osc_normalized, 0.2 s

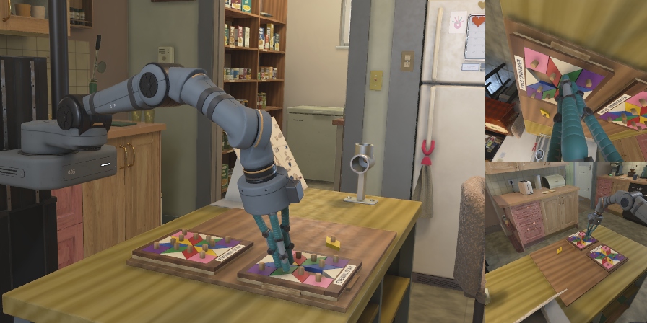R 750 -49 871, 16 30 -94, -47 -82 -34, 13. Base. Camera 1115 -1033 1256, -42 89 -17, 90 43 3

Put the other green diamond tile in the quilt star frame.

[0.000, 0.000, 0.000, 0.000, 0.000, 0.000, 0.57, 0.000, 0.000, 0.000]
